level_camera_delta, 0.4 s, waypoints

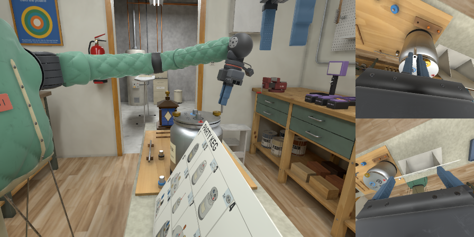R 177 -35 374, 0 100 0, -2 0 -100, 110. L 173 147 754, -24 97 -5, 21 0 -98, 12. Base. Camera 1189, 0 27 96, 100 -1 0

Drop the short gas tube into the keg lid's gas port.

R499500500500500500500 L443453482500509501488 B500500500
